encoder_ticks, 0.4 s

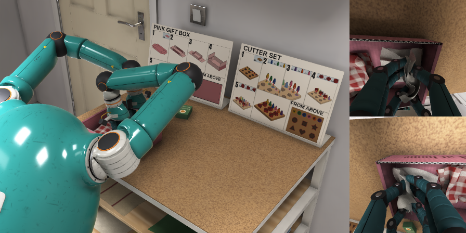R joints 137 41 -89 121 102 -88 19, 374 -28 63, 12 -20 -97, 6 98 -19, 0, tips 0 -8 146, 12 4 147, -12 3 148. L joints 134 46 -93 102 -68 67 -14, 452 -32 59, -7 -18 -98, -5 -98 19, 0, tips 0 9 147, 12 -6 148, -12 -7 148. Torso joints 345. Base. Camera -532 -822 897, 71 46 -53, 54 -84 0
3611,2520,1040,3426,3204,1052,2264,0,0,-8,146,12,4,147,-12,3,148,3574,2571,994,3210,1278,2814,1894,0,0,9,147,12,-6,148,-12,-7,148,345,0,0,2048

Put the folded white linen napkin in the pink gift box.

3607,2515,1038,3423,3199,1054,2266,0,0,12,136,12,-12,139,-12,-13,139,3569,2576,992,3216,1271,2805,1894,0,0,-10,138,12,9,141,-12,8,141,345,0,0,2048
